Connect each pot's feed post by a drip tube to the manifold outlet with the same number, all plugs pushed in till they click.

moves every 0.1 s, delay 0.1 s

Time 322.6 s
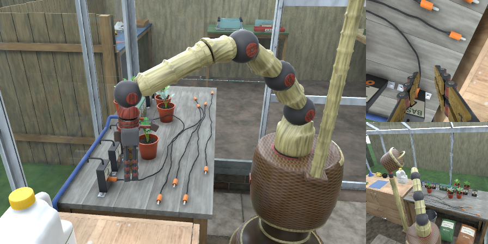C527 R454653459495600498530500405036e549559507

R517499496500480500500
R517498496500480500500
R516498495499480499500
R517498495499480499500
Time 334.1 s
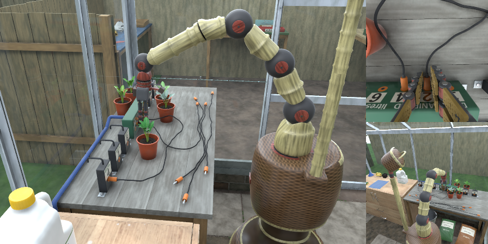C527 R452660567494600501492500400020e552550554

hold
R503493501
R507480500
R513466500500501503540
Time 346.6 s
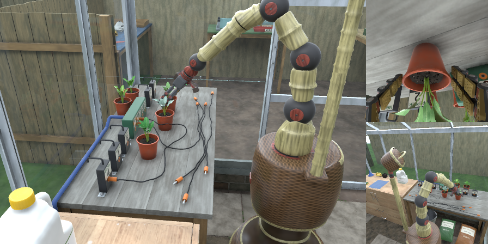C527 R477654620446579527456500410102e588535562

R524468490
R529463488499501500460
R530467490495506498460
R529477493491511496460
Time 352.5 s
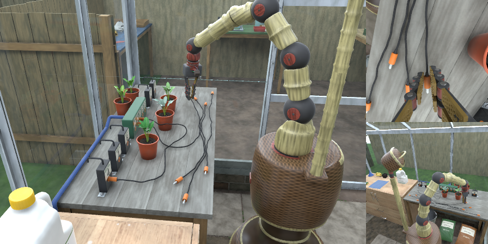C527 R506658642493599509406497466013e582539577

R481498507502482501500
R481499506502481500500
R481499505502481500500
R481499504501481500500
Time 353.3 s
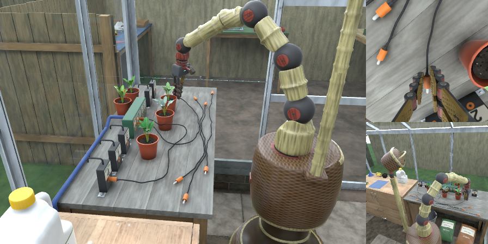C527 R489659647489599509437500422013e573545583

R480499498500481498500
R481500496499482498500
R481499495499482498500
R482498494499482498500
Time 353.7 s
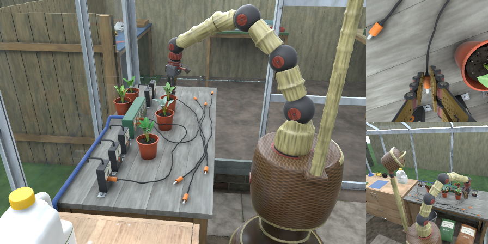C527 R480659646490599505461501408013e566549585

R482499492499482498500
R482500491499484498500
R482499491499487499500
R484498492499492499500
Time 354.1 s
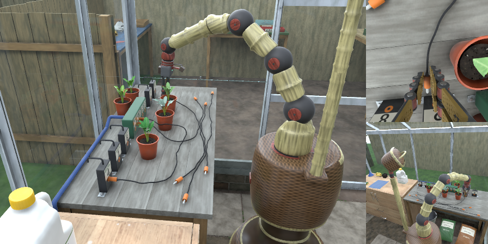C527 R472659643493600501485500401013e560554587

R487498492500496500500
R492498495
R498498497
hold
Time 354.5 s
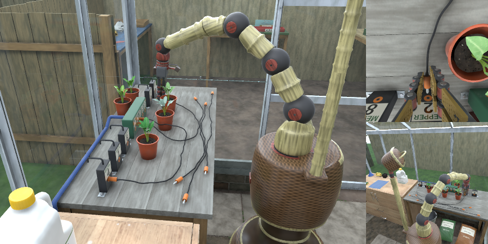C527 R467659641493600501490500400013e556556587

hold
R501499499
hold
hold
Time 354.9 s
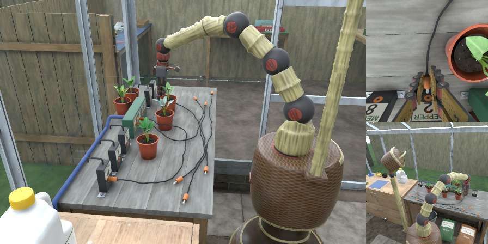C527 R467660641493600501490500400013e556556587

hold
R498498499500499499500
R495497500500499498500
R493498500
R494498500
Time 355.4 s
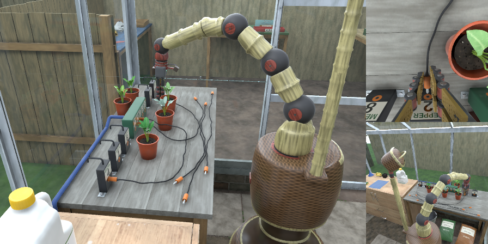C527 R466659641495600500491500400013e555558587

R495498499
R494497499
R493498499
R493499500
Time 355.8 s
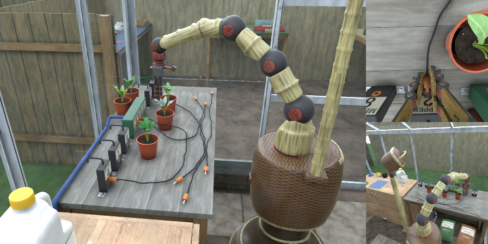C527 R463659641495600500491500400013e553560588

R495499500
hold
hold
R493498500
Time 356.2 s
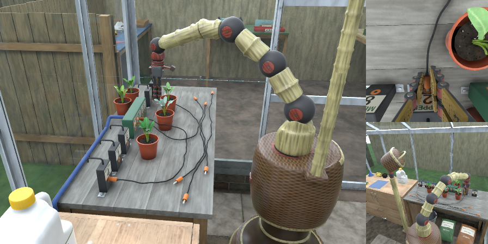C527 R462659641496600500491500400013e551561588

R489497499500499501500
R487496498
R485495498501499502500
R484495497
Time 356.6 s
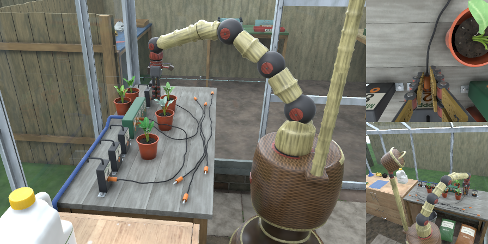C527 R461659642498600499492499400013e549564589

R483495497501499504500
R484494498
R487494500
R493495499
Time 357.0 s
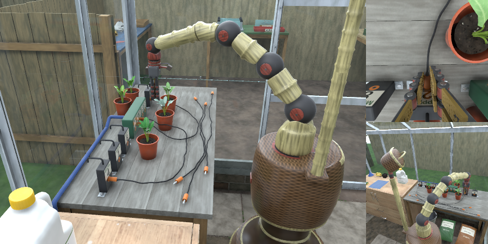C527 R459659642499600500492500400013e547566589

R498496499501500506500
R501496499
R504497499500501503500
hold
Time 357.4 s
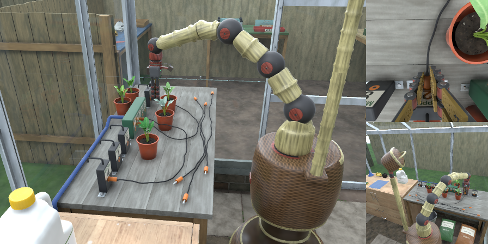C527 R459659642496600501492500400013e549563589

hold
R503497498500500501514
hold
hold
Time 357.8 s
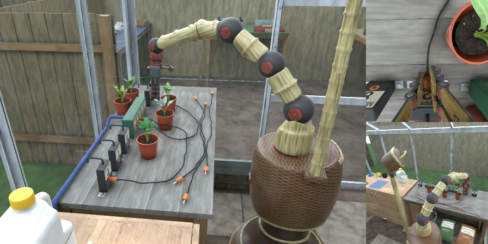C527 R459659642495600501492500400013e550562588

hold
hold
hold
R501496500
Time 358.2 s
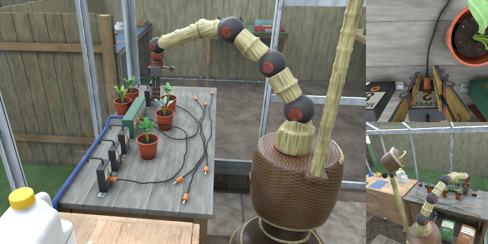C527 R460659641494600500491500400027e551561588

R504486499
R506474498500501500525
R507462498502505503500
R507456500503510505500
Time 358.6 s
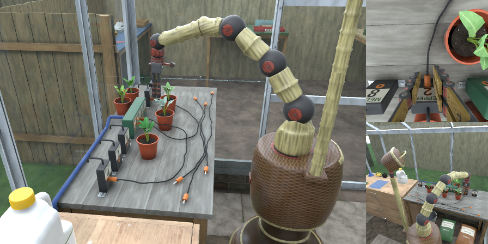C527 R462652641494600501490500400027e552559587

R511459501504514506500
R515466503503516507500
R523477506503517507500
R531484508503518507500
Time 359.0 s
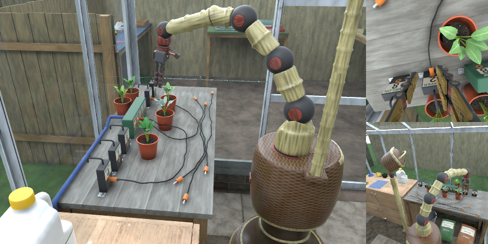C527 R467637643485599508470503405045e562549582

R537492509501518506500
R538495509500518504500
R539499510499519502500
R539503509498519501500
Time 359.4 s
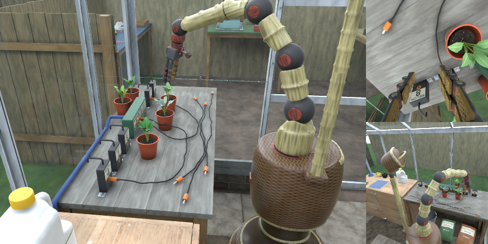C527 R482634647480597514445501416052e576540578

R539507509497519501500
R538510508497519500500
R535514508496519498500
R532516507495518496500
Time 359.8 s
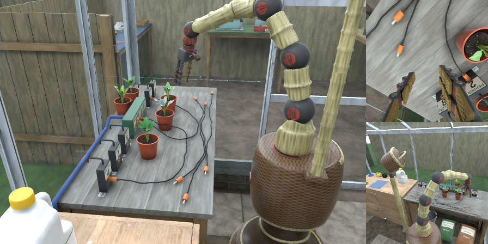C527 R497639651483597515424497435052e584537576

R530520506494518495500
R529522506495517495500
R527522505495516495500
R524521504496513495500
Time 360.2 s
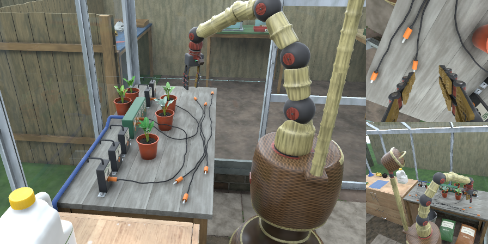C527 R510648655492599510410497457052e585538580

R516520502497509496500
R510518501498505498500
R505510500
R502502499
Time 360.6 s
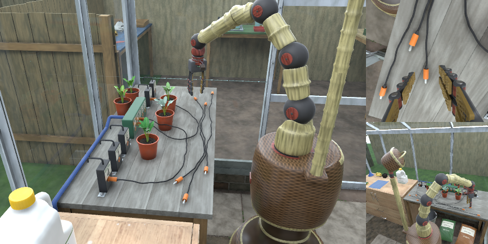C527 R516657656498600506405500468052e583541584

hold
hold
R500506500501504500477
R500513500501508500500
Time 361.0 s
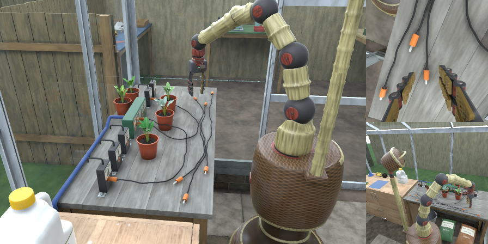C527 R516657656498600506405500468052e583541584

R501516499
R501513500501502500500
R501512499
R501510499
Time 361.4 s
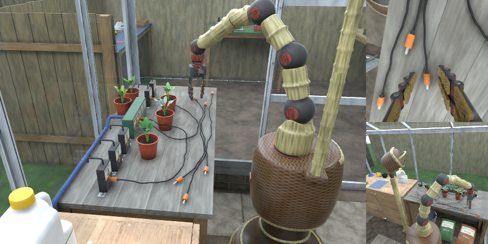C527 R516664656498600507403500475044e581543586

R501507499
R501504499500500500500
R501501499
hold
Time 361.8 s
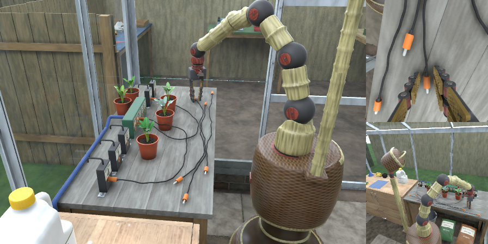C527 R515667656498600507403500475029e580544587

R501500499500500500471
hold
hold
hold
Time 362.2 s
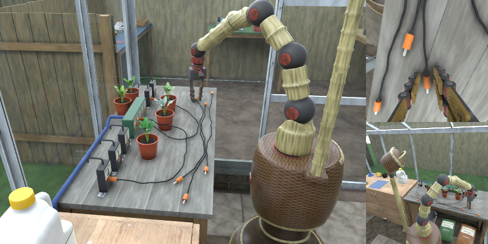C527 R516667656498600507403500475029e580544587

hold
hold
hold
hold
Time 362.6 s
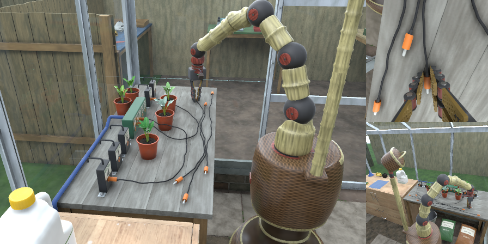C527 R515667656498600507403500475014e580544587

hold
R501499499
hold
hold
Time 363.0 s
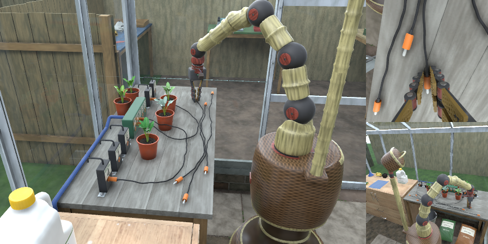C527 R515667656498600507403500475013e580544587

hold
hold
R500488499500499500500
R498477500501496500500
R492473503501491501500
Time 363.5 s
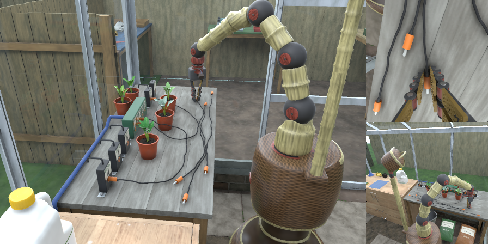C527 R516667656498600507403500474013e580544587

R486481504501486501500
R481490507502482501500
R479495508502481502500
R479497508502481502500
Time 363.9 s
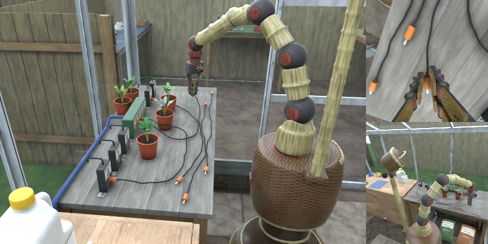C527 R510659658496600509410500457013e580543586

R479498507502481502500
R479498507502481501500
R479499507501481500500
R479499508501481500500
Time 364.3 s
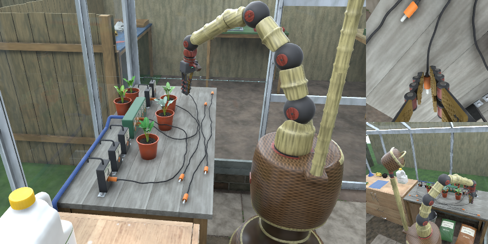C527 R500658662492599509428500431013e574548590

R479499508501481500500
R480499508501481500500
R480500507501482499500
R480500507501482499500
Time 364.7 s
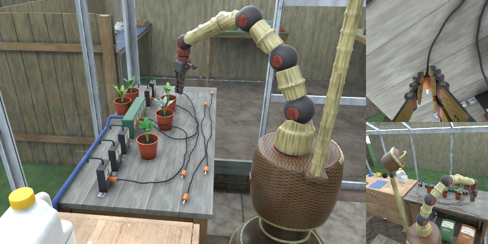C527 R491659666491599507447501415013e569552594

R479499506500481499500
R479500505499481499500
R479500505499482499500
R479500504499484499500
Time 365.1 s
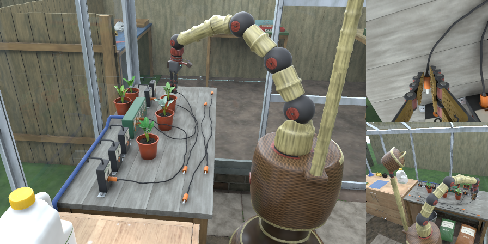C527 R482660669491600504472502404013e563559598

R480499503499487499500
R482499502500492499500
R485499501500496500500
R491498500
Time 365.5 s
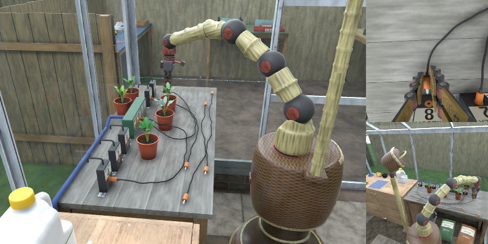C527 R473660671493600501491501400013e555568603

R497498499
hold
hold
hold
